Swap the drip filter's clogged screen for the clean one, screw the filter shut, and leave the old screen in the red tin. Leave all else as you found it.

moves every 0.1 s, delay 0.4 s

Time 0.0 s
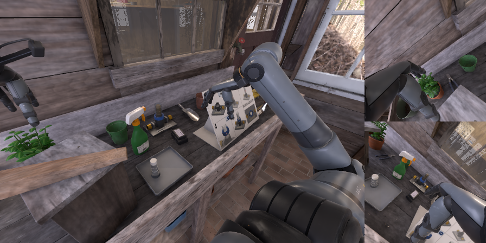C536 R532570369500600499430501571096t517487622i529606624m506607625r482607621e597580303 L401548332500600501569501428096t517513622i529394623m506393625r482393621e395522230 E456535

hold
R500498500 L500497500
R500492500e500492500 L500492500e500492500
R500484500e500484499 L500484500e500483500
R500477499e500478500 L500477499e500478500
R500473499e500476502 L500473499e501477500
R500474499e500477503 L500474499e501477500
R500480500e500481500 L500480500e500480500
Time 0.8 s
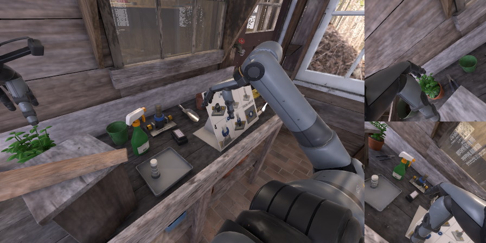C536 R532570369500600499430501571096t517487622i529606624m506607625r482607621e597581303 L401548332500600501569501428096t517513622i529394623m506393625r482393621e395523230 E456535

R500481501e500480500 L500481500e500481500
R500481500e500480500 L500481500e500481500
R500481499e500481500 L500481500e500481500
R500481499e500481500 L500481500e500481500
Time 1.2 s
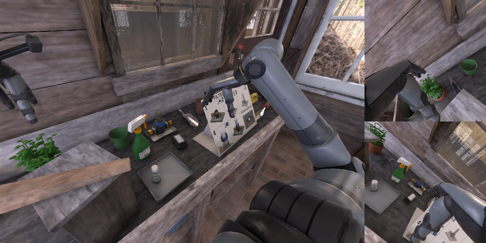C536 R532569368500600499430501571096t517487622i529606624m506607625r482607621e597579304 L401547332500600501569501428096t517513622i529394623m506393625r482393621e395521230 E456535

R500481500e500481500 L500482500e499481500
R500486500e500483497 L500486500e498482499
R500494500e500491497
R500499500
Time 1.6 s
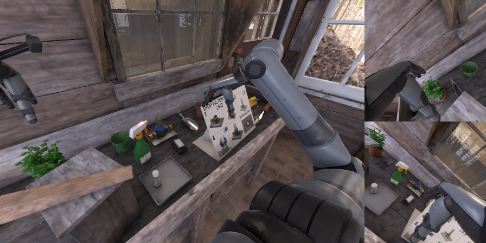C536 R532569368500600499430501571096t517487622i529606624m506607625r482607621e597579304 L401547332500600501569501428096t517513622i529394623m506393625r482393621e395521230 E456535

hold
hold
hold
hold
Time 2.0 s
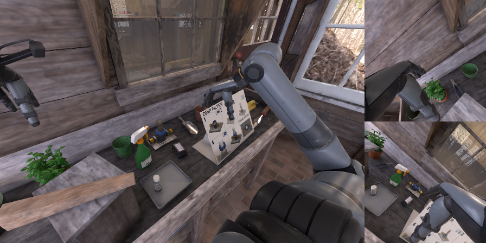C536 R532571369500600499430501571096t517487622i529606623m506607625r482607621e597580303 L401549332500600501569501428096t517513622i529394623m506393625r482393621e395522230 E456535

L500499499 B500500497
B500500492
B500500484
B500500476
L502500501 B500500470
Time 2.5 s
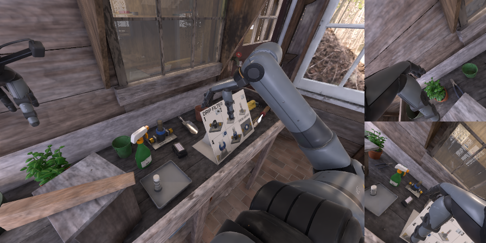C536 R532570369500600499430501571096t517487622i529606623m506607625r482607621e597580303 L401549332500600501569501428096t517513622i529394623m506393625r482393621e395522230 E456535

R502500500 B500500465
B500500459
L500499500 B500500453
B500500447
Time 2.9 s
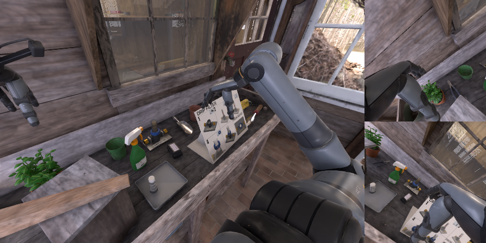C536 R532570369501600499430501571096t517487622i529606623m506607625r482607621e597580303 L401549332500600501569501428096t517513622i529394623m506393625r482393621e395522230 E456535

R501500500 B500500443
B500500438
L502500500 B500500434
B500500429
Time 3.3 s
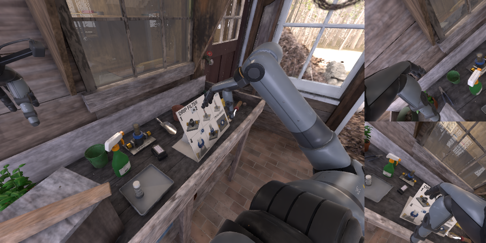C536 R533570368501600499430501571096t517487622i529606623m506607625r482607621e597580303 L401549332500600501569501428096t517513622i529394623m506393625r482393621e395522230 E456535

R501499499 B500500426
L500499500 B500500423
B500500420
B500500418
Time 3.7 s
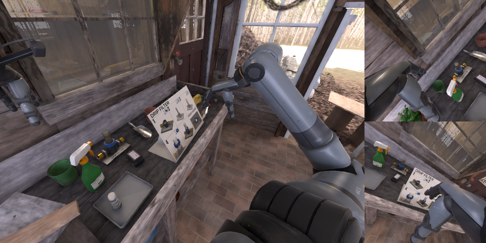C536 R533570368500600499430501571096t517487622i529606623m506607625r482607621e597580303 L402549332500600501569501428096t517513622i529394623m506393625r482393621e395522230 E456535

B500500416
B500500414
B500500413
B500500413
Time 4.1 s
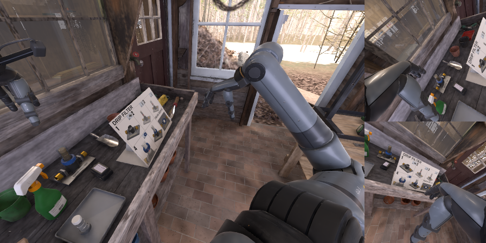C536 R533570368500600499430501571096t517487622i529606623m506607625r482607621e597580302 L402549332500600501569501428096t517513622i529394623m506393625r482393621e395522230 E456535

B500500414
B500500415
R500500499 B500500417
B500500419
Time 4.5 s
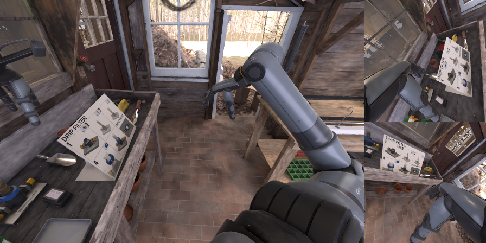C536 R533570368500600499430501571096t517487622i529606623m506607625r482607621e594580305 L402549332500600501569501428096t517513622i529394623m506393625r482393621e395522226 E456535

B500500421
B500500424
B500500429
B500500432
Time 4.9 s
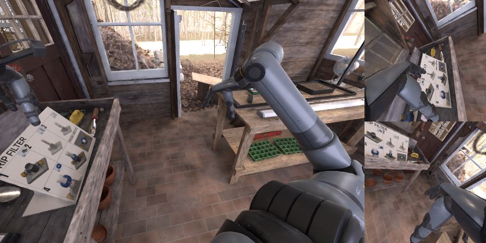C536 R533570368500600499430501571096t517487622i529606623m506607625r482607621e597580302 L402548332500600500569501428096t517513622i529394623m506393625r482393621e395522230 E456535

B500500436
B500500441
B500500447
B500500452
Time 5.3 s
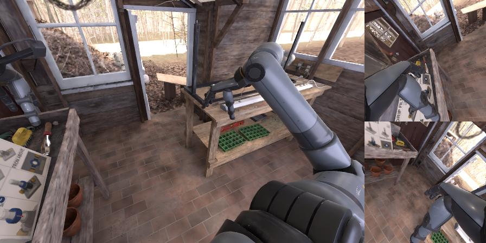C536 R533570368500600499430501571096t517487622i529606623m506607625r482607621e597580302 L402548332500600500569501428096t517513622i529394623m506393625r482393621e395522230 E456535

R499500500 L499500499 B500500458
B500500464
B500500470
R499499499 L499500499 B500500476
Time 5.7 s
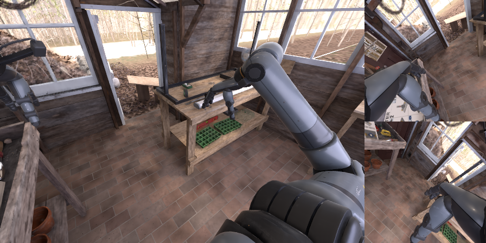C536 R533570368500600499430501571096t517487622i529606623m506607625r482607621e597580302 L402548332500600500569501428096t517513622i529394623m506393625r482393621e395522230 E456535

B500500483
R498499500 L499500498 B500500490
hold
B504500500
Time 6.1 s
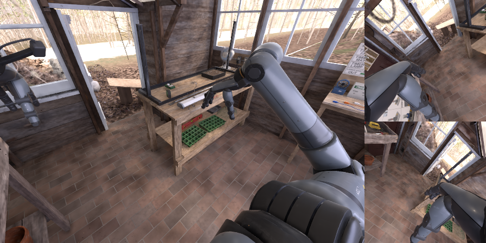C536 R533570368500600499430501571096t517487622i529606623m506607625r482607621e597580302 L401548332500600501569501428096t517513622i529394623m506393625r482393621e395522230 E456535

L499500500 B512500500
B520500500
R497502503 B528500500
B536500500
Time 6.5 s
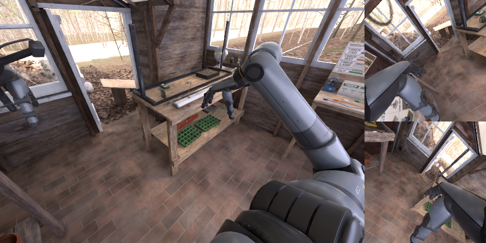C536 R532570369500600499430501571096t517487622i529606623m506607625r482607621e596580303 L401548332499600501569501428096t517513622i529394623m506393625r482393621e395522230 E456535

B543500500
B550500500
B556500500
B560500500
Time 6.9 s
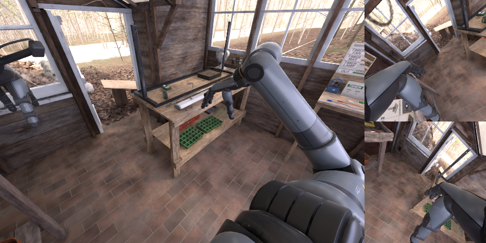C536 R532570369500600499430501571096t517487622i529606623m506607625r482607621e596580303 L401548332499600501569501428096t517513622i529394623m506393625r482393621e395522230 E456535

B564500500
B567500500
B569500500
B571500500
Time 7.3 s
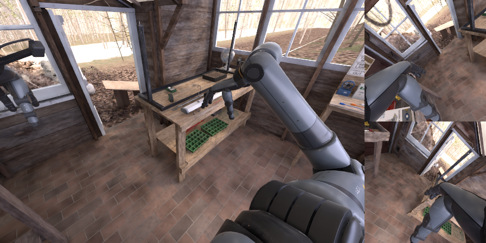C535 R532570369500600499430501571096t517487622i529606623m506607625r482607621e596580303 L401548332499600501569501428096t517513622i529394623m506393625r482393621e395522230 E456535

B569500499
B569500499
B567500499
B563500500
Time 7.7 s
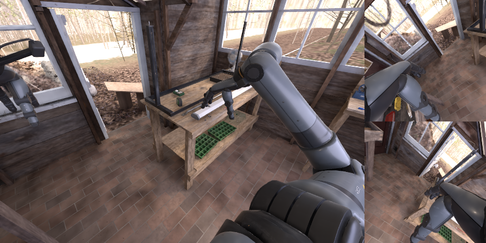C536 R532570368500600499430501571096t517487622i529606623m506607625r482607621e597580303 L401548332500600501569501428096t517513622i529394623m506393625r482393621e395522230 E456535

B559500500
B555500500
B549500500
B542500500
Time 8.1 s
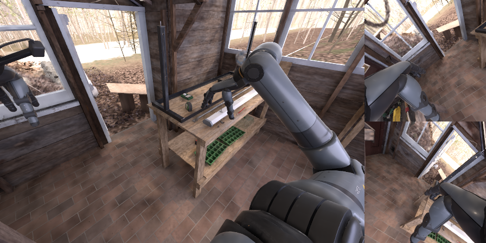C536 R532571368501600499430501571096t517487622i529606623m506607625r482607621e597580302 L401549332500600500569500428096t517513622i529394623m506393625r482393621e395522229 E456535

B534500500
B527500500
B519500500
B510500500
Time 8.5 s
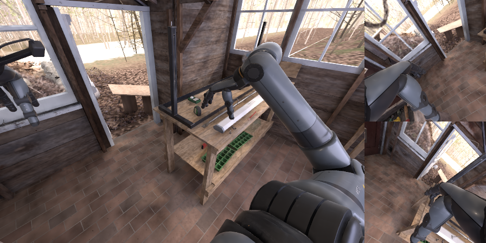C536 R532571368501600499430501571096t517487622i529606623m506607625r482607621e597580302 L401549332500600500569500428096t517513622i529394623m506393625r482393621e396522229 E456535

B503500501
B500500505
B499500512
B499500520
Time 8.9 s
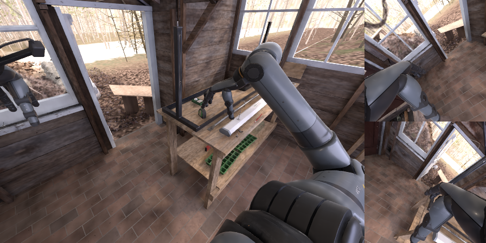C536 R532571368501600499430501571096t517487622i529606623m506607625r482607621e597580302 L401549332500600500569500428096t517513622i529394623m506393625r482393621e396522229 E456535

L497501500 B500500528
R497500500 B500500534
L498500499 B500500540
B500500545
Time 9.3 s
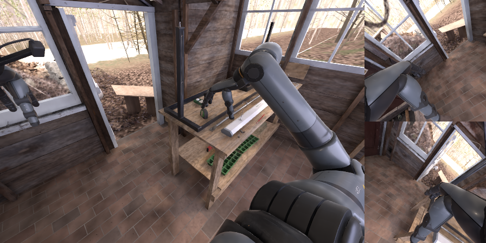C536 R532570369500600499430501571096t517487622i529606623m506607625r482607621e596580303 L401548332499600501569501428096t517513622i529394623m506393625r482393621e394522230 E456535

R500499499 B500500551
L500500499 B500500556
B500500561
B500500566
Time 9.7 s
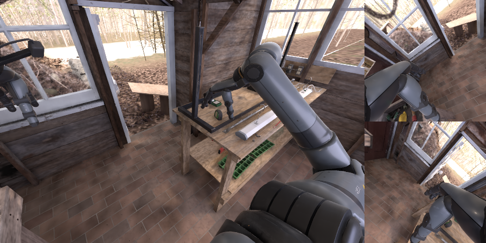C536 R532570368500600499430501571096t517487622i529606623m506607625r482607621e597580303 L401548332500600501569501428096t517513622i529394623m506393625r482393621e395522229 E456535

L498500499 B500500570
B500500574
B500500577
B500500581
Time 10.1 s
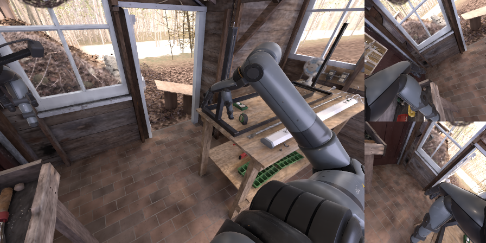C536 R532570368500600499430501571096t517487622i529606623m506607625r482607621e599580300 L401549332500600501569501428096t517513622i529394623m506393625r482393621e395522232 E456535

R499500500 B500500583
B500500584
B500500585
B500500586
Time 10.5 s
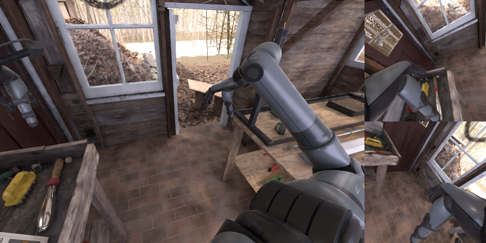C536 R532570368500600499430501571096t517487622i529606623m506607625r482607621e597580303 L401548332500600501569501428096t517513622i529394623m506393625r482393621e395522229 E456535

B500500586
B500500585
B500500585
B500500583
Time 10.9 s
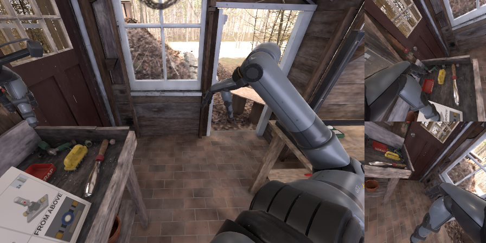C536 R532570369500600499430501571096t517487622i529606623m506607625r482607621e597579303 L401549332500600501569501428096t517513622i529394623m506393625r482393621e395522229 E456535

B500500580
B500500576
B500500574
B500500571
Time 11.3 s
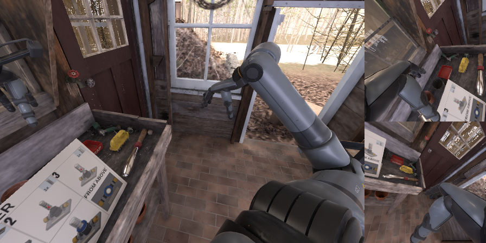C536 R532570369500600499430501571096t517487622i529606623m506607625r482607621e597579303 L401549332500600501569501428096t517513622i529394623m506393625r482393621e395522229 E456535

B500500566
B500500561
B500500555
R502500499 B500500550
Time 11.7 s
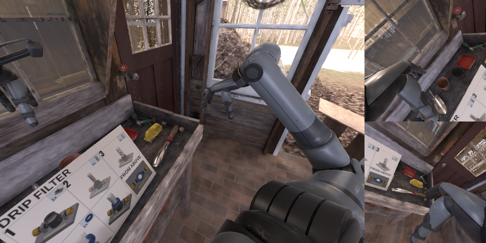C536 R532570369500600499430501571096t517487622i529606623m506607625r482607621e597580303 L401549332500600501569501428096t517513622i529394623m506393625r482393621e395522229 E456535

L502499500 B500500544
B500500538
B500500532
B500500525
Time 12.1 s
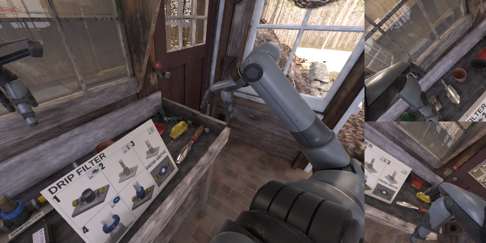C536 R532570369501600499430501571096t517487622i529606623m506607625r482607621e597580303 L401549332500600501569501428096t517513622i529394623m506393625r482393621e395522229 E456535

R501500500 L501500501 B500500518
B500500512
R502500500
hold
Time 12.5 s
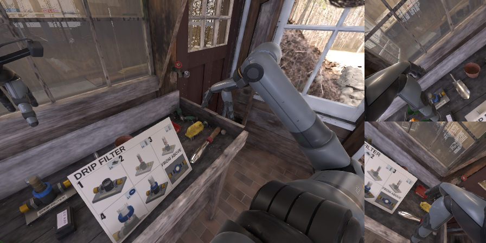C536 R532570368501600499430501571096t517487622i529606623m506607625r482607621e597580303 L401548332500600501569501428096t517513622i529394623m506393625r482393621e395522229 E456535

hold
hold
L500500500
hold
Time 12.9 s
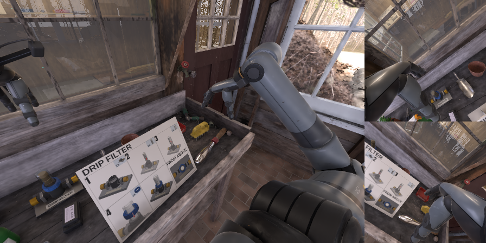C536 R532570368500600499430501571096t517487622i529606623m506607625r482607621e597580303 L401548332500600501569501428096t517513622i529394623m506393625r482393621e395522230 E456535

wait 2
B508500498
B521500495
B530500492
B527500493
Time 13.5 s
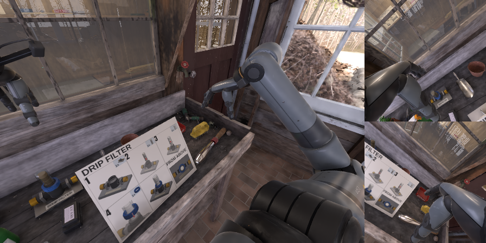C536 R532570368500600499430501571096t517487622i529606623m506607625r482607621e597580303 L401548332500600501569501428096t517513622i529394623m506393625r482393621e395522230 E456535

B515500496
hold
hold
hold
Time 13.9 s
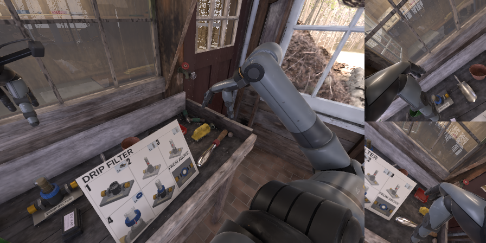C536 R532571368501600499430501571096t517487622i529606623m506607625r482607621e597580302 L401549332500600501569501428096t517513622i529394623m506393625r482393621e396522229 E456535

hold
hold
hold
hold
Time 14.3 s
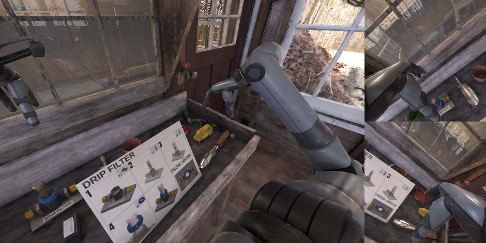C535 R532570369500600499430500571096t517487622i529606623m506607625r482607621e596580304 L401548332499600501569501428096t517513622i529394623m506393625r482393621e394522231 E456535

hold
hold
E501500
E514503
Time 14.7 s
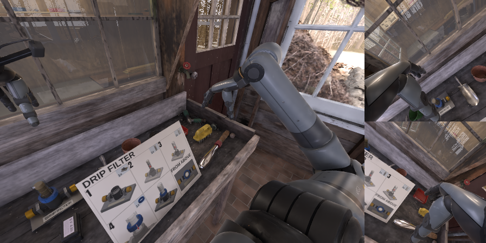C536 R532571368501600499430501571096t517487622i529606623m506607625r482607621e598580302 L401549332500600500569500428096t517513622i529394623m506393625r482393621e396522229 E456535

E541508
E574514
E606520
E629525
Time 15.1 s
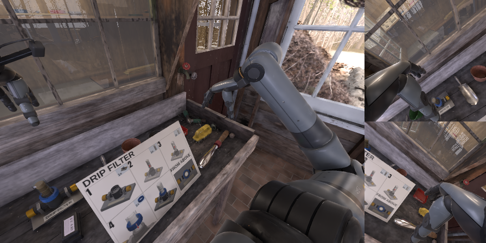C536 R534570368500600499431501572096t517487622i529606623m506607625r482607621e597580302 L403548333500600501569501427096t517513622i529394623m506393625r482393621e395522231 E457536

L500500499 E641527
E638527
E622524
E594518
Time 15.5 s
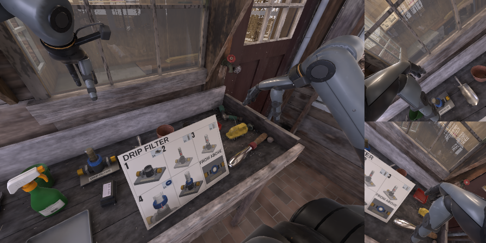C540 R585569345500600499463501593096t517487622i529606623m506607625r482607621e618578260 L450547363500600501536501407096t517513622i529394623m506393625r482393621e404520271 E479540

E558511
hold
hold
hold
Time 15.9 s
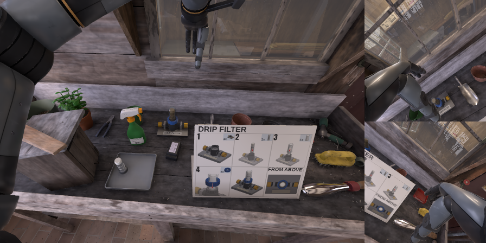C546 R633567285500600499517501599096t517487622i529606623m506607625r482607621e617576194 L527545370500600501482501402096t517513622i529394623m506393625r482393621e440518316 E510546

hold
hold
hold
hold
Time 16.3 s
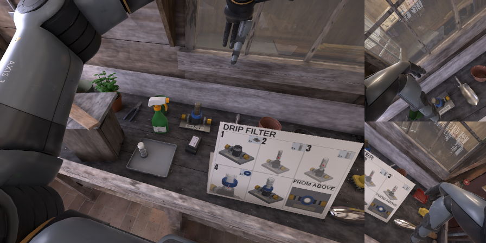C547 R638566272500600499527501596096t517487622i529606623m506607625r482607621e613576183 L541544367500600501472501404096t517513622i529394623m506393625r482393621e449518322 E516547

L501500499499500499500
L504501497498500497500
L508503494496499494500
L512504489493499490500e497502501
L516505485490499486500e494503501
L520503481487497482500e494504501
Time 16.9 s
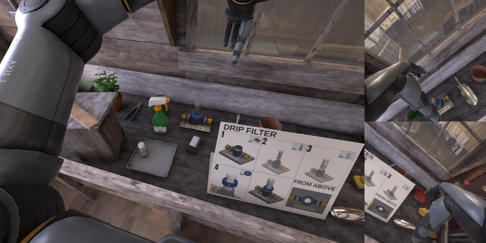C547 R638566272499600499527501596096t517487622i529606623m506607625r482607621e613576183 L542545366504600498472500404096t517513622i529394623m506393625r482393621e449518322 E516547

L523502477483496479500e493506502
L525498474479494476500e492506502
L526493473475492474500e491510503
L526487472470490472500e490511503
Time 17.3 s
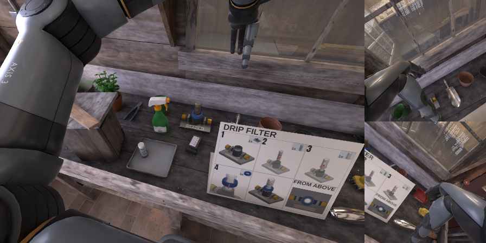C547 R638566272499600499527501596096t517487622i529606623m506607625r482607621e613576183 L549546360522596485474491404096t517513622i529394623m506393625r482393621e447520322 E516547

L524480473465487471500e488510502
L521474478460484471500e488512502
L517469486454482471500e488513502
L511465497449480471500e487514502
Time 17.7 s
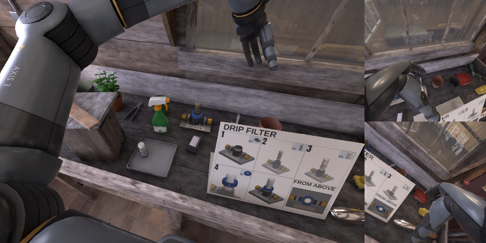C547 R638566272499600499527501596096t517487622i529606623m506607625r482607621e613576183 L562543347558570459477466409096t517513622i529394623m506393625r482393621e443523323 E516547

L505465510445478473500e485514501
L498469523441477474500e486515501
L491476537437476475500e484515500
L485488548435475477500e484513499
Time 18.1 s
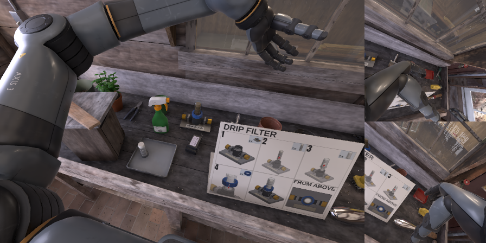C547 R638566272499600499527501596096t517487622i529606623m506607625r482607621e613576183 L571527341588506453473424440096t517513622i529394623m506393625r482393621e438528324 E516547

L479503556433474479500e486514499
L473520559432473480500e484515498
L468537559432472481500
L464552554433472483500
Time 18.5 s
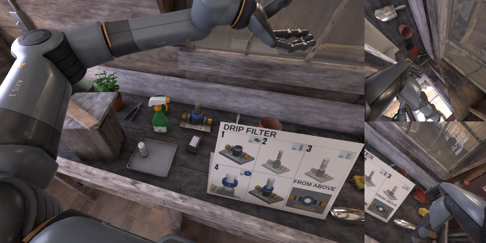C547 R638566272499600499527501596096t517487622i529606623m506607625r482607621e613576183 L568515357587452510451413508096t517513622i529394623m506393625r482393621e432533324 E516547

L461564546434471484500
L459572535437470486500
L458574523441469487500
L460570512445469488500
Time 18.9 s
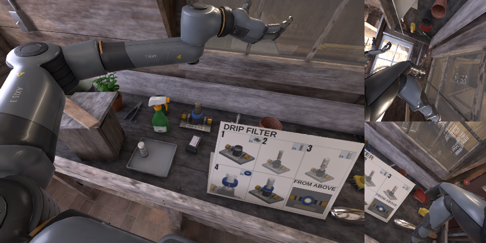C547 R638566272499600499527501596096t517487622i529606623m506607625r482607621e613576183 L553530385556480581419465547096t517513622i529394623m506393625r482393621e426539323 E516547

L461565504448469489500e491498496
L463557497453469490500e492494496
L466547493459471491500e493493496
L470541490464472492500e495495497
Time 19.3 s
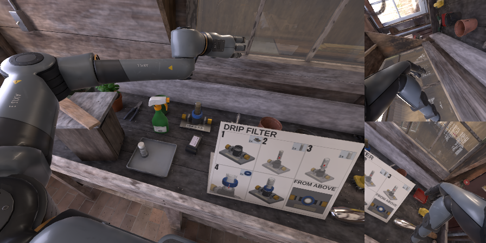C547 R638566272499600499527501596096t517487622i529606623m506607625r482607621e613576183 L532568396515560579402519505096t517513622i529394623m506393625r482393621e421543321 E516547

L474533488469474494500e495496497
L478528487474478496500e497496498
L482522488479481497500
L486517490483485498500
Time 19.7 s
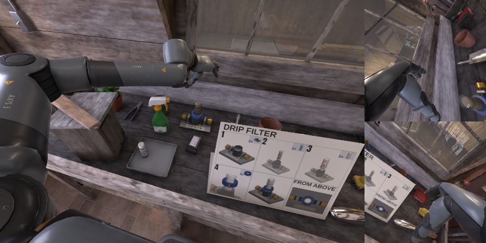C547 R638566272499600499527501596096t517487622i529606623m506607625r482607621e613576183 L518587392501592540412520457096t517513622i529394623m506393625r482393621e417541320 E516547

L489513492487489499500
L493507495492493500500
L497503497496496500500e499496499
hold
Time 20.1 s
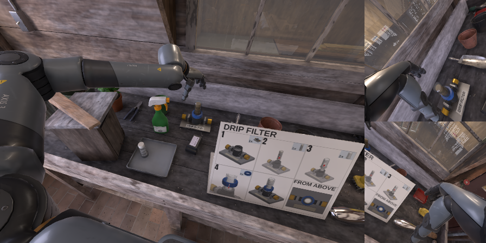C547 R638566272499600499527501596096t517487622i529606623m506607625r482607621e613576183 L510598386500600508430505429096t517513622i529394623m506393625r482393621e415540319 E516547

hold
hold
L507506509500507500500t500498501i500502501m500502500r500502500
L515514518500515500500t500496501i500504501m500505500r500505500
